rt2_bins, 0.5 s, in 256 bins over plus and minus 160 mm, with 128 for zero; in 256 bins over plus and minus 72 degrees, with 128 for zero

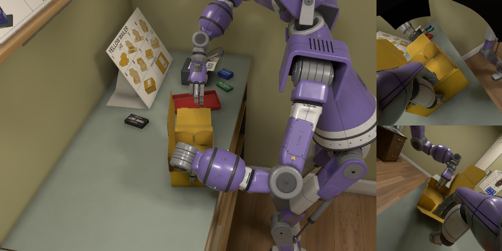R 416 -81 934, 0 23 -97, 1 97 23, 38, tips 15 21 124, 23 73 126, 6 73 125, -10 40 66. L 397 278 860, 5 -1 -100, -6 100 -1, 3, tips 16 -47 123, 24 -66 124, 7 -65 124, -10 -43 55. Base. Camera 204 1338 1921, 14 -78 -61, -99 -15 -4

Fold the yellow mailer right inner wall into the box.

0 130 107 98 135 128 128 155 128 128 128 128 128 128 128 128 128 128 128 128 128 128 128 128 128 128 255 128 128 128 128 128 128 128 128 128 128 128 128 128 128 128
